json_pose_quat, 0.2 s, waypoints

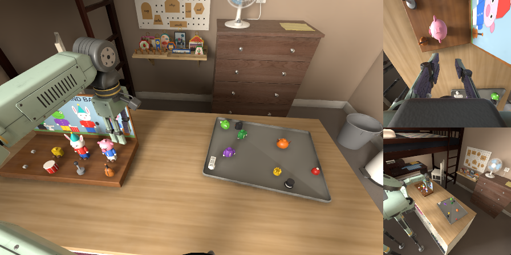R 639 260 950, 0 1 -100, 98 -21 0, 36. Base. Head 5 42. Camera 239 7 1352, 74 6 -67, 9 -100 0
{"arm": {"position": [0.639, 0.260, 0.950], "rotation": [0.003, -0.777, -0.629, -0.003], "gripper": 0.036}, "base": [0.000, 0.000, 0.000], "head": [0.086, 0.733]}

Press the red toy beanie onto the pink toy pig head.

{"arm": {"position": [0.641, 0.192, 0.933], "rotation": [0.000, -0.777, -0.629, 0.001]}, "head": [0.087, 0.733]}
